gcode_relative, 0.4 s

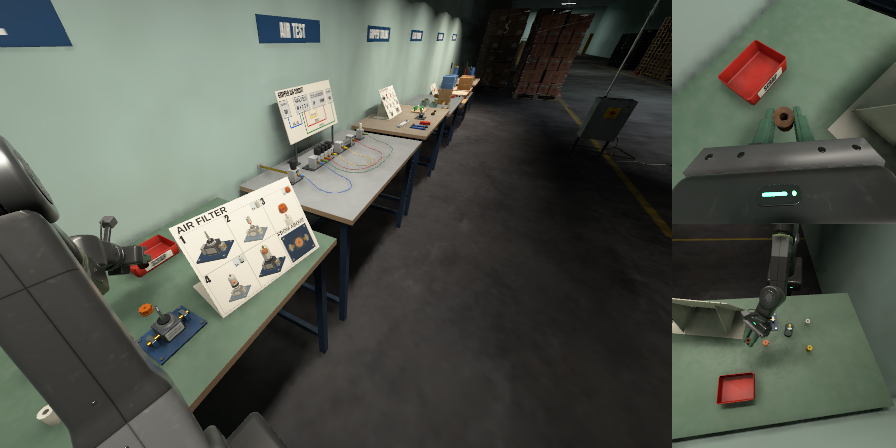R 692 -134 145, 55 -44 -71, -63 -78 0, 25. Base. Camera -113 -68 677, 51 -63 -58, -77 -63 0

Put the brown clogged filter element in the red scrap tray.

G91 G1 X91.1 Y-19.3 Z-16.4 A0.0 B0.0 C0.0 S0.0
